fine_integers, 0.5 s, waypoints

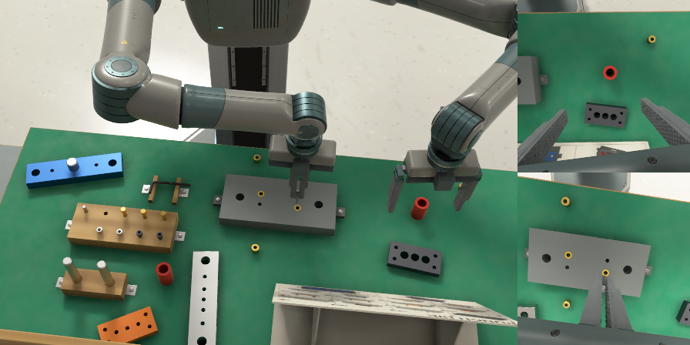R 533 102 952, 0 -1 -100, 14 99 -1, 6. L 595 360 988, 0 0 -100, 0 100 0, 128. Base. Camera 1268 0 2117, -56 1 -83, 2 100 0
53336,10230,95209,-2188,-31320,194,643,59485,36044,98767,29,-31398,13,12800,0,0,0

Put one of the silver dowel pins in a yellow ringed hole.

53325,10665,93760,-2178,-31361,56,3,59478,35922,98818,26,-31407,-3,12800,-8,-14,-1
